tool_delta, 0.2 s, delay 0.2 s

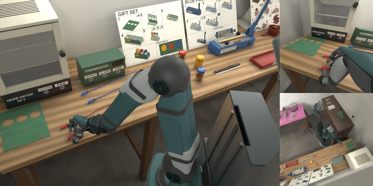R -233 834 575, -51 83 -22, -41 0 91, 15, tips 17 26 107, 17 68 108, 6 43 74. Base. Camera 858, 4 70 71, 100 -6 0

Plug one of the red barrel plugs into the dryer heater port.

R488511518499500501499t500500500i500500500m499500500 B500500500
